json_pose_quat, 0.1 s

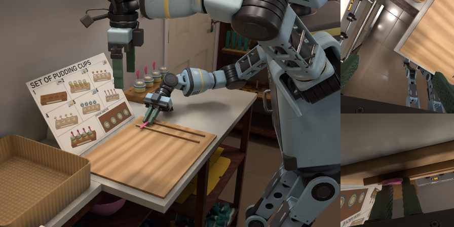R 543 -122 888, 29 81 -51, -94 34 0, 14. L 507 362 1256, 0 0 -100, 0 -100 0, 110. Base. Camera 290 1198 1560, 11 -90 -43, -99 -13 2
{"right": {"position": [0.543, -0.122, 0.888], "rotation": [0.406, -0.500, 0.710, 0.286], "gripper": 0.014}, "left": {"position": [0.507, 0.362, 1.256], "rotation": [0.001, -1.000, 0.000, 0.000], "gripper": 0.110}, "base": [0.000, 0.000, 0.000]}

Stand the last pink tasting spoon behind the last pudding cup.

{"right": {"gripper": 0.000}}
